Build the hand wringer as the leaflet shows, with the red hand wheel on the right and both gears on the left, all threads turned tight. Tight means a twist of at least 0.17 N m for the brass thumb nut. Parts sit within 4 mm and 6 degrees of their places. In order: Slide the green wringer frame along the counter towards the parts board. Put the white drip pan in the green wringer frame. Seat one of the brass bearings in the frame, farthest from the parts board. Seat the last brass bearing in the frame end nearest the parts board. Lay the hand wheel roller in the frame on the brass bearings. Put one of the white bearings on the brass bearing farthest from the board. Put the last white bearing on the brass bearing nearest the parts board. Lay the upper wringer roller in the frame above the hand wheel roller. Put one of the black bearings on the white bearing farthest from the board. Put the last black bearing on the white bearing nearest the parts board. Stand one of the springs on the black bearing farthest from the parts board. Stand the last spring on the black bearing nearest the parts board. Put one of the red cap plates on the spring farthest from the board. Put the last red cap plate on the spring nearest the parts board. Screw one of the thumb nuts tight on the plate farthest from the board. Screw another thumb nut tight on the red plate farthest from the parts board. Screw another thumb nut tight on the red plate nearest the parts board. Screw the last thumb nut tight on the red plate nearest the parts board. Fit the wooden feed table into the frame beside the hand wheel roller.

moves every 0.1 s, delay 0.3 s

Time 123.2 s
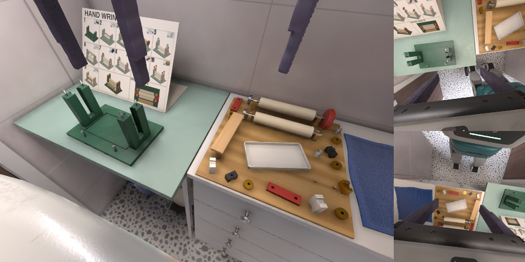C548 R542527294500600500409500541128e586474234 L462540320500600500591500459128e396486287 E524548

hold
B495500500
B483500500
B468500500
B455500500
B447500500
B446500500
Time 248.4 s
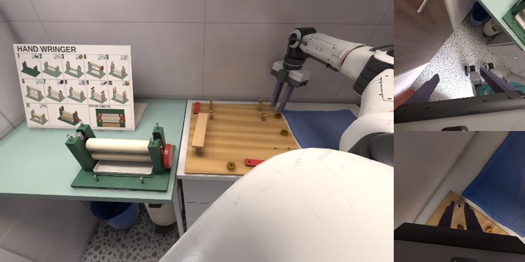C542 R584608407500600500546500411030e592538332 L403542221500600500567500574128e415488147 E452542

hold
hold
hold
hold
hold
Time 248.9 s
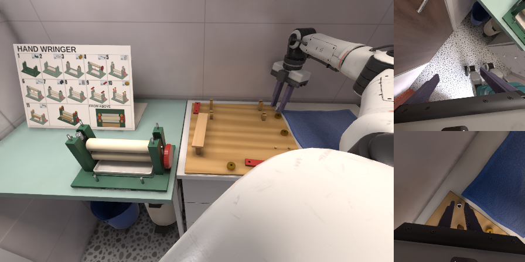C542 R584608407500600500546500411028e592538332 L403542221500600500567500574128e415488147 E452542

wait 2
R499491500
R497483498500499500500
R489481493500497500500
R480484487500495500500
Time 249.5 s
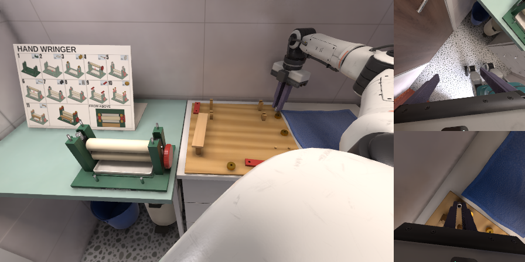C542 R584607407500600500546500411014e592538332 L403542221500600500567500574128e415488147 E452542

R469486480500492500500
R462487475499490500500
R458487472499489500500
R457487472499488501500
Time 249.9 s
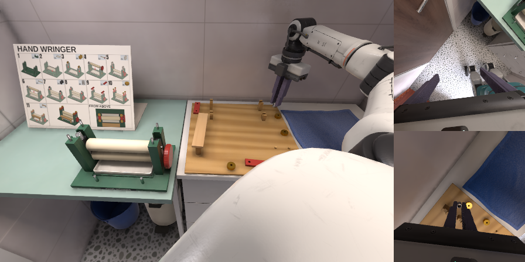C542 R577600403500600501551500414014e595538330 L403542221500600500567500574128e415488147 E452542

R457487472499488501500
R456486472499488501500
R456487471499488500500
R456487471499488500500
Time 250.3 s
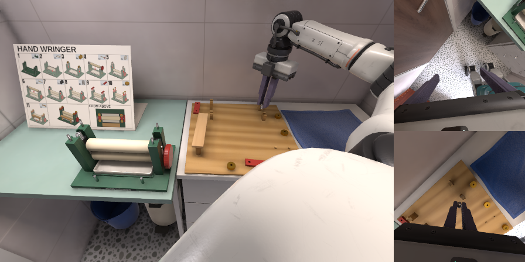C542 R559594391500600501565501424014e598538327 L403542221500600500567500574128e415488147 E452542

R456487472498489501500
R456487472498489501500
R457487472499488500500
R457486472500488500500
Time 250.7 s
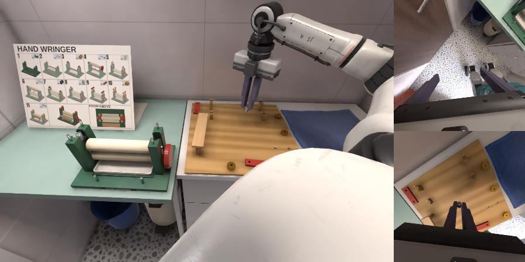C542 R541588379501600501578500437014e596537329 L403542221500600500567500574128e415488147 E452542

R457486473500488501500e477493515
R457487472499489500500e474490515
R457487472499489500500e471489516
R457486473499488500500
